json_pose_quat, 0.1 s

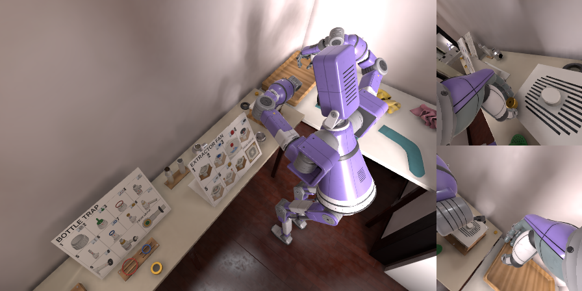R 445 -300 1184, 0 0 -100, 96 30 0, 27, tips 15 26 124, 24 68 125, 6 67 125, -10 40 66. L 447 -63 972, 0 0 -100, -29 -96 0, 28, tips 15 -25 124, 24 -68 125, 6 -69 126, -10 -40 66. Base. Camera -111 815 2097, 43 -37 -82, -67 -74 -2
{"right": {"position": [0.445, -0.300, 1.184], "rotation": [0.001, -0.593, -0.805, 0.001], "gripper": 0.027, "thumb": [0.015, 0.026, 0.124], "index": [0.024, 0.068, 0.125], "middle": [0.006, 0.067, 0.125], "ring": [-0.010, 0.040, 0.066]}, "left": {"position": [0.447, -0.063, 0.972], "rotation": [0.001, -0.990, 0.144, 0.000], "gripper": 0.028, "thumb": [0.015, -0.025, 0.124], "index": [0.024, -0.068, 0.125], "middle": [0.006, -0.069, 0.126], "ring": [-0.010, -0.040, 0.066]}, "base": [0.000, 0.000, 0.000]}

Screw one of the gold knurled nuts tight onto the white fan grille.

{"right": {"position": [0.444, -0.300, 1.184], "thumb": [0.015, 0.025, 0.124]}, "left": {"rotation": [0.001, -0.989, 0.146, 0.000], "gripper": 0.024, "thumb": [0.015, -0.029, 0.124], "index": [0.024, -0.066, 0.125], "middle": [0.006, -0.065, 0.125], "ring": [-0.010, -0.040, 0.065]}}
